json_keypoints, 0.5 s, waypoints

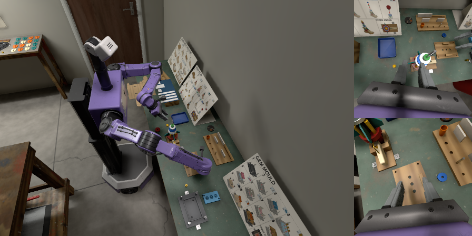R 545 -383 88, 1 58 -82, 100 -3 -1, 50. L 385 -110 227, 59 -8 -81, -13 -99 1, 30. Base. Camera 296 -880 1171, 13 61 -78, 99 -16 4
{"right": {"points": [543.1, -452.1, 186.0, 509.9, -381.5, 88.4, 579.3, -383.9, 87.8]}, "left": {"points": [314.8, -99.5, 323.6, 381.9, -134.6, 227.2, 388.6, -84.6, 226.8]}, "base": [0.0, 0.0, 0.000]}

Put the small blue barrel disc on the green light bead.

{"right": {"points": [586.4, -426.8, 145.3, 611.3, -352.3, 48.1, 660.7, -401.2, 48.2]}, "left": {"points": [344.4, -9.0, 317.9, 416.9, 4.9, 220.0, 391.0, 48.2, 219.9]}}
